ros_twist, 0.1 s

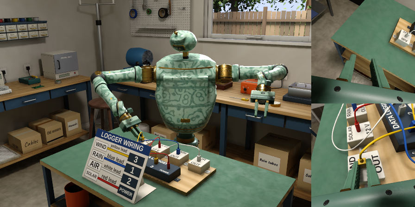R 489 -228 962, 44 65 -62, 83 -56 0, 15. L 518 365 1107, 67 -19 -71, -27 -96 1, 32. Base. Camera 1916 21 1603, -95 -11 -30, -11 99 -3

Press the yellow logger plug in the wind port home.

right_twist: {linear: {x: 0.001, y: 0.001, z: 0.029}, angular: {x: 0.00, y: 0.00, z: 0.00}}
right_gripper: {position: 0.000}
left_twist: {linear: {x: 0.000, y: 0.000, z: 0.000}, angular: {x: 0.00, y: 0.00, z: 0.00}}
left_gripper: {position: 0.032}
cmd_vel: {linear: {x: 0.000, y: 0.000}, angular: {z: 0.00}}
